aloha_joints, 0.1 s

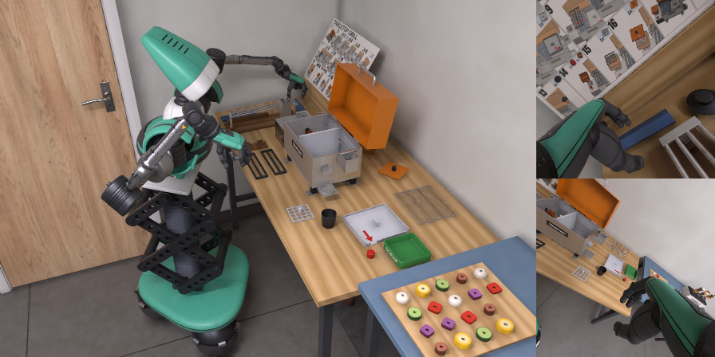R joints 99 106 -38 122 118 -95 7, 309 -366 399, 0 0 -100, 94 33 0, 34, tips 15 22 125, 24 71 125, 7 71 125, -10 40 66, -21 39 59. L joints 57 97 -66 68 106 -39 -8, 423 727 81, -1 0 -100, -91 -41 1, 57, tips 17 -1 124, 21 -71 129, 3 -76 127, -10 -40 66, -22 -38 59. Torso joints 206. Base. Camera 596 -1640 1265, -12 81 -58, 99 12 -4
[0.994, 1.693, -1.144, 1.183, 1.854, -0.674, -0.137, 0.60, 0.017, -0.001, 0.124, 0.021, -0.071, 0.129, 0.003, -0.076, 0.127, -0.010, -0.040, 0.066, -0.022, -0.038, 0.059, 1.724, 1.848, -0.659, 2.122, 2.055, -1.653, 0.123, 0.35, 0.015, 0.022, 0.125, 0.024, 0.071, 0.125, 0.007, 0.071, 0.125, -0.010, 0.040, 0.066, -0.021, 0.039, 0.059, 0.206, 0.000, 0.000, 0.000]

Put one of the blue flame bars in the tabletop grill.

[0.996, 1.678, -1.139, 1.165, 1.849, -0.679, -0.142, 0.54, 0.018, -0.001, 0.124, 0.021, -0.067, 0.128, 0.004, -0.064, 0.126, -0.010, -0.041, 0.066, -0.021, -0.038, 0.058, 1.724, 1.847, -0.659, 2.122, 2.055, -1.653, 0.124, 0.35, 0.015, 0.022, 0.125, 0.024, 0.071, 0.125, 0.007, 0.071, 0.125, -0.010, 0.040, 0.066, -0.021, 0.039, 0.059, 0.206, 0.000, 0.000, 0.000]
